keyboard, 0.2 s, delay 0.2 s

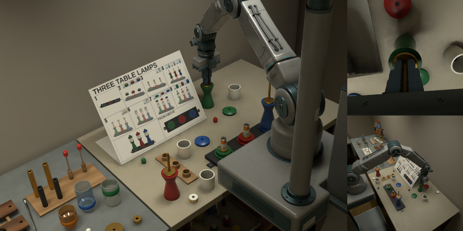R 64 997 1654, -1 100 -1, 79 1 61, 7. Base. Camera 1899, -4 57 82, 100 7 0

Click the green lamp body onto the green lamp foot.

> d4 r20 s11 x7
